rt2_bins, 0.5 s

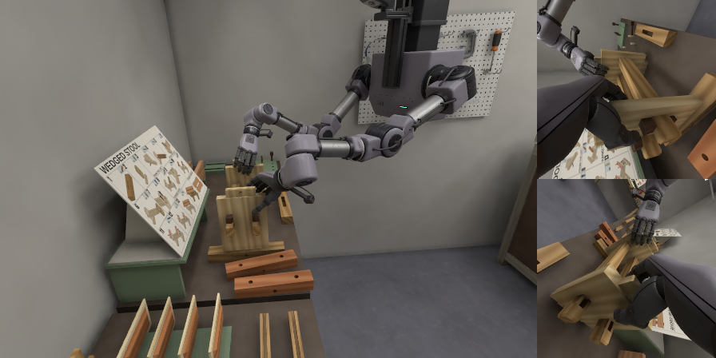R 690 -118 1000, 37 -2 -93, 29 95 10, 42, tips 15 17 124, 23 75 125, 5 74 126, -13 76 122, -34 74 109. L 757 154 991, 66 -26 -70, 36 93 0, 46, tips 15 -17 124, 23 -78 125, 5 -78 125, -14 -78 122, -34 -77 110. Base. Camera 1003 884 1416, -34 -85 -40, -92 40 -5

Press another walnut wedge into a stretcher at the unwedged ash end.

0 126 128 133 128 128 128 148 128 129 128 128 127 128 128 128 128 128 127 128 128 128 128 128 128 128 128 128 128 132 128 128 128 128 129 128 128 128 128 128 129 128 128 128 128 128 128 128
